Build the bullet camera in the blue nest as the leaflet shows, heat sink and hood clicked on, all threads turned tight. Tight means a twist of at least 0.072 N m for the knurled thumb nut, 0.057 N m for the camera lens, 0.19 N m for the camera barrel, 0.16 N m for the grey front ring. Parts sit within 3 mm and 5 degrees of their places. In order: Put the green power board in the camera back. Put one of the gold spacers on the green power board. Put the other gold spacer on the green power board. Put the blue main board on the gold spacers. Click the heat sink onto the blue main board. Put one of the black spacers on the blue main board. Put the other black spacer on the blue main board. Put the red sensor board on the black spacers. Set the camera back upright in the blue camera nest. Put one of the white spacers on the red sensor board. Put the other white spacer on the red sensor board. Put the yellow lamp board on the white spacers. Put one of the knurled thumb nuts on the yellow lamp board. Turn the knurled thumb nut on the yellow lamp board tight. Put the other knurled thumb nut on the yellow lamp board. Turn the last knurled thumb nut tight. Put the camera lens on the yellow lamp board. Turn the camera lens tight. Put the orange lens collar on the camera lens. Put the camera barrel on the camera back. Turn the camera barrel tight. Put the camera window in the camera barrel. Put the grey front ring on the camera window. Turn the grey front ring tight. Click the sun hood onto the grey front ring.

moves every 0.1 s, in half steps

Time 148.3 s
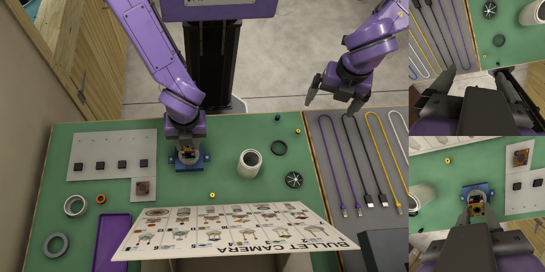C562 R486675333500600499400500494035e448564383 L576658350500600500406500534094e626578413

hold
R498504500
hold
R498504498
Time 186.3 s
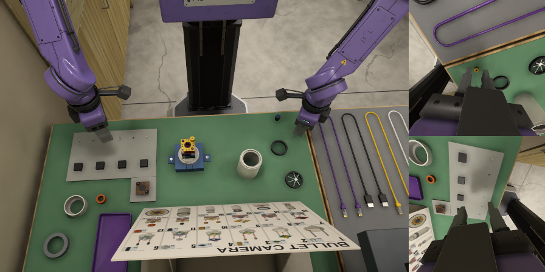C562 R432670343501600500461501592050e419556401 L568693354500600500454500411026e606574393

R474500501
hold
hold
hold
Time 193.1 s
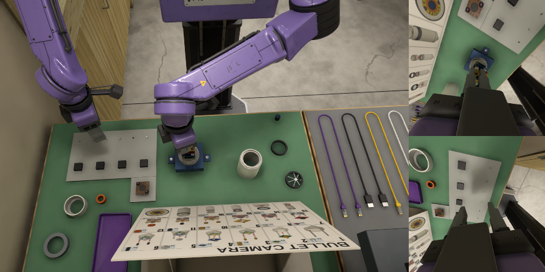C562 R427671343500600500460500591050e418556402 L483673330500600500475500597011e554603372

L500502498500654500500e510540493
L500502498500654500500
L500502500500654500500e506538496
L500502500500654500500
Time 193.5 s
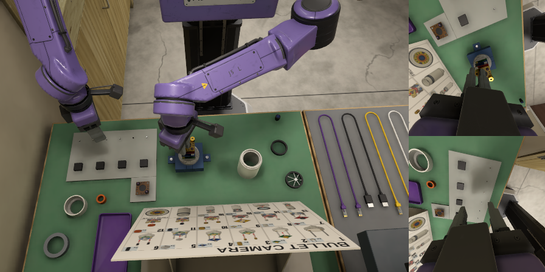C562 R427671343500600500460500591050e418556402 L483673330500600500557500582011e555609372

Re500502500 L500502500500656500500e504538498
L500502500500656500500
L498502500500656500500e500536500
L498502500502654500500
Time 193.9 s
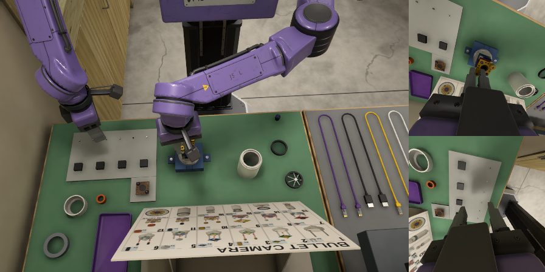C562 R427671343500600500460500591050e418556402 L483673330500600500599500510011e555614371

L498502500502654500500e498536504
L498502500502654502500
L498502500500654502500
L500502500500656502500e498530502
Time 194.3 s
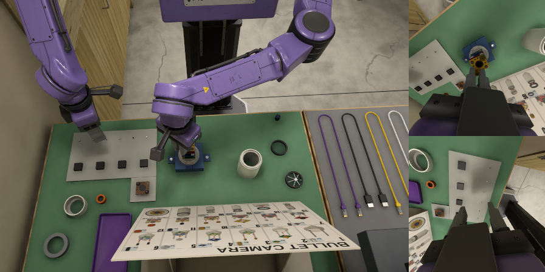C562 R427671343500600500460500591050e418556402 L483673330500600500573500431011e555619372

L500502500500648500500
L500502500500608500500
L500502500500560500500
hold
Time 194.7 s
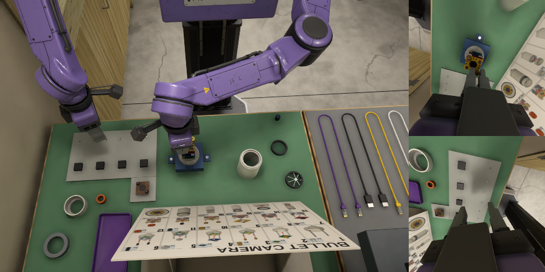C562 R427671343500600500460500591050e418556402 L483673330500600500515500401011e555622372

hold
hold
hold
L500500500500452500509e502498500
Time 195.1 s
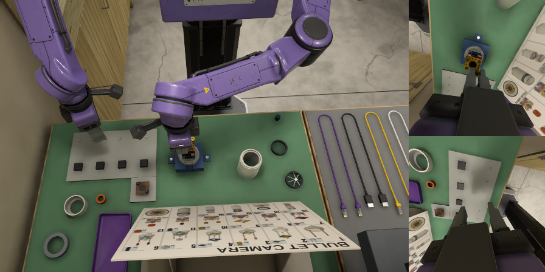C562 R427671343500600500460500591050e418556402 L483673330500600500512500401011e555622372

L502500500500406500500
L502500500500368500500e502484496
L502498500500354500500
L500498502500350500500
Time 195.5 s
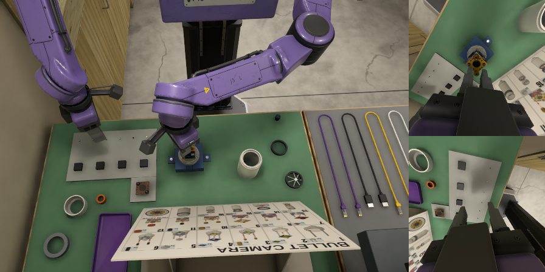C562 R427671343500600500460500591050e418556402 L483673330500600500565500424020e555620372

L500498500500348500500e502470498
L500498500500348500500
L500500500500348500500e498474498
L502500500500348500500
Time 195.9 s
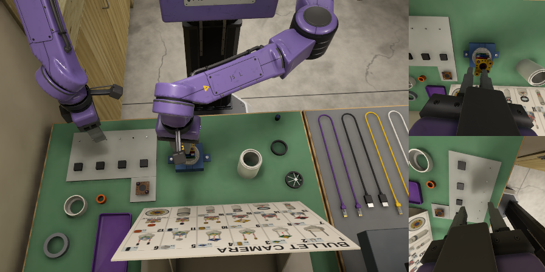C562 R427671343500600500460500591050e418556402 L483673330500600500600500499020e556615371

L502500500500350500500e496474498
L500498500500350500500
L500498500500350500500e496470502
L500498500500348498500
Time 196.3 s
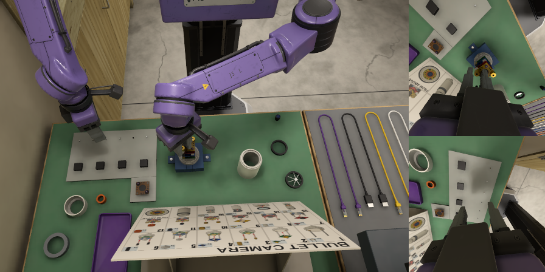C562 R427671343500600500460500591050e418556402 L483673330500600500568500574020e555610372

L500500500500348500500e492472502
L500500502500348500500
L500500500500350500500
L500498500500350500500e490468507
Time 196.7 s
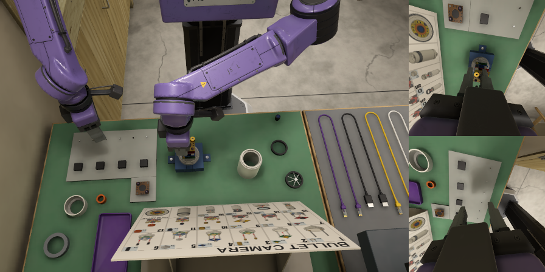C562 R427671343500600500460500591050e418556402 L483673330500600500490500600020e554604372

L500498500500350500500
L500500500500348500500
L502500500500348500500e486468509
L502500500500348500500
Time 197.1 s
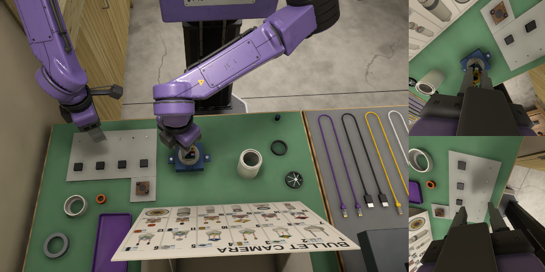C562 R427671343500600500460500591050e418556402 L483673330500600500419500559020e552599374

L502498500500348500500
L500500500500350500500e481472513
L500498500500350500500
L500500500500350500500
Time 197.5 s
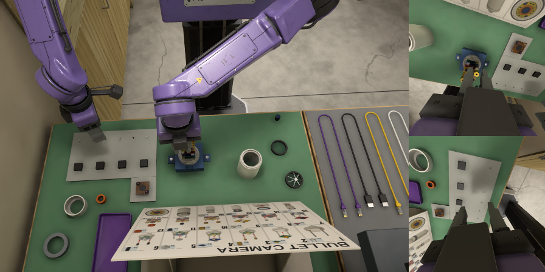C562 R427671343500600500460500591050e418556402 L483673330500600500402500479020e549594376

L500498500500364500489e481474515
L500500500500442500500
L500500500500532500500
L500500500500606500500e519524487
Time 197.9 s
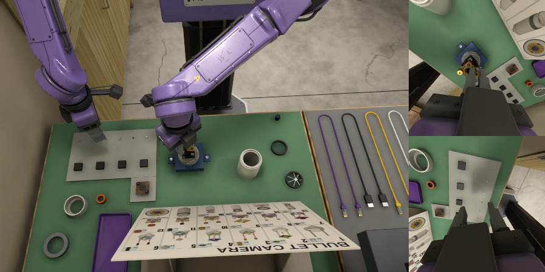C562 R427671343500600500460500591050e418556402 L483673330500600500421501439011e547591377

L500500500500638500500
L500502500500648500500
L500502500500650502500e519534483
L500500500502652502500
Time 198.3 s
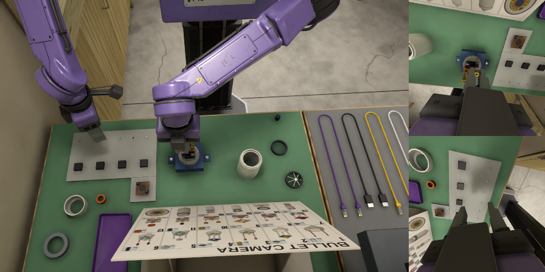C562 R427671343500600500460500591050e418556402 L483673330500600500401500512011e550596375

L500500500502652500500e519536489
L500502500500652500500
L500500500500650500500e516536491
L500500500500650500500
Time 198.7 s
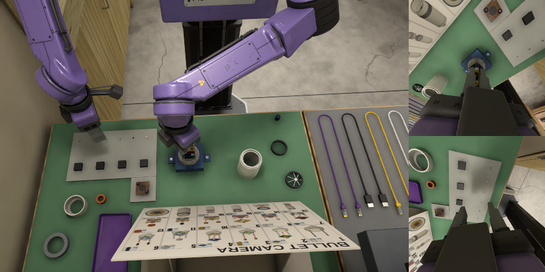C562 R427671343500600500460500591050e418556402 L483673330500600500443500582011e553601373

L500502500500650500500e516538493
L500500500500652502500
L500502500500652502500
L502502500500652500500e510536495
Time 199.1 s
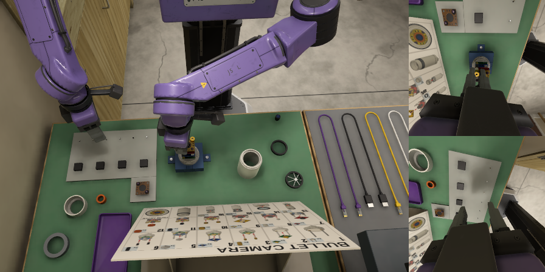C562 R427671343500600500460500591050e418556402 L483673330500600500513500599011e555607372

L500502500500650500500
L500502500500650500500
Re500500500 L500502500500650500500e502534500
L500502500500652500500
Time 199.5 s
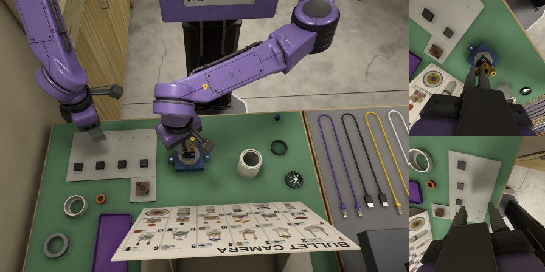C562 R427671343500600500460500591050e418556402 L483673330500600500588500547011e555612371

L500502500500652500500e500534500
L500502500500652500500
L500502500500652500500e500534502
L500502500500652500500
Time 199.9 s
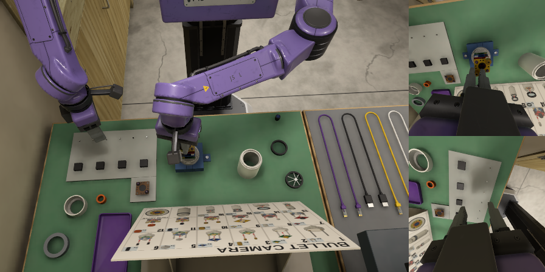C562 R427671343500600500460500591050e418556402 L483673330500600500597500475011e555617372

L500502500500652500500e496532502
L500502500500650500500
L500502500502642502500e498528504
L500500500502604502500
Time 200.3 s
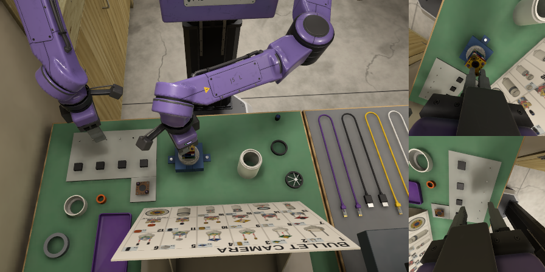C562 R427671343500600500460500591050e418556402 L483673330500600500537500407011e555621372

L500500500502560500500
L500500500500524500500
hold
hold
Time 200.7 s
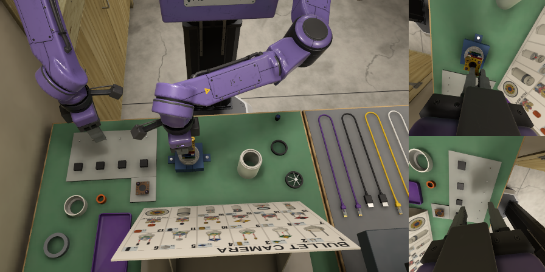C562 R427671343500600500460500591050e418556402 L483673330500600500512500401011e555623372

hold
L500500500500452500509e502496500
L500500500500406500500
L500500500500368500500e502478496
